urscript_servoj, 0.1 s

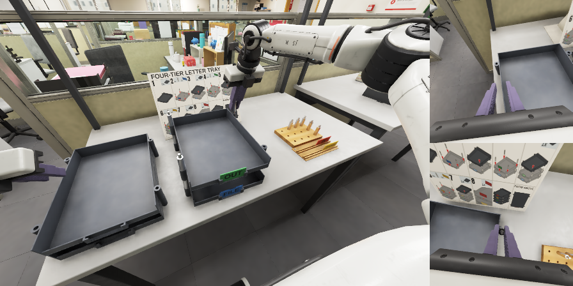R joints 114 38 -113 65 -76 74 23, 650 -311 169, 31 1 -95, 3 -100 0, 14. L joints 123 63 -123 118 -110 61 62, 543 300 124, 58 2 -81, 3 -100 0, 28. Torso joints 259. Base. Head -21 41. Camera 149 -30 456, 70 -27 -66, -36 -93 0
servoj([1.9940, 0.6581, -1.9753, 1.1333, -1.3344, 1.2979, 0.3968]) # right
rq_move(226) # right
servoj([2.1454, 1.1029, -2.1452, 2.0643, -1.9274, 1.0615, 1.0870]) # left
rq_move(200) # left
set_torso([0.259])
set_base([0.000, 0.000, 0.0000])
set_head([-0.3683, 0.7162])

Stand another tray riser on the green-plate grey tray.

servoj([1.9813, 0.6650, -1.9786, 1.1474, -1.3433, 1.2796, 0.4053]) # right
rq_move(254) # right
set_base([0.000, 0.000, 0.0004])
set_head([-0.3703, 0.7170])
